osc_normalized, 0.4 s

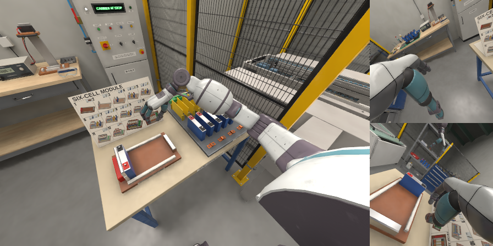R 660 -111 163, 10 33 -94, -11 94 32, 30, tips 21 33 153, 30 83 154, 5 83 154. L 456 519 330, 1 0 -100, -94 -34 -1, 119, tips 21 13 152, 30 -130 154, 6 -130 154. Base. Head -28 46. Camera 169 -38 617, 61 -33 -72, -47 -88 0

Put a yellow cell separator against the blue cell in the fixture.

[0.289, -0.435, -0.039, -0.117, -0.087, -0.019, 0.49, 0.000, 0.000, 0.000, 0.000, 0.000, 0.000, 0.000, 0.000, 0.000, 0.000, 0.000, 0.000, 0.000, 0.000, 0.000, -1.00, 0.000, 0.000, 0.000, 0.000, 0.000, 0.000, 0.000, 0.000, 0.000, 0.000, 0.000, 0.000, 0.000, 0.000]
